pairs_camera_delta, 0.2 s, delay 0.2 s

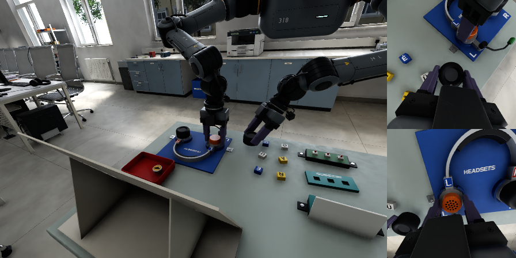R 84 36 677, 8 87 49, -90 -14 41, 53. L 218 28 650, -50 78 38, -9 -49 87, 58. Base. Camera 412, -8 -87 -49

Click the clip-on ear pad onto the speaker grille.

R: position x=-1 y=-9 z=-5 grip=+2 | L: position x=-3 y=-8 z=-4 grip=-10 | base forward=+0 left=+0 turn_left=+0.0
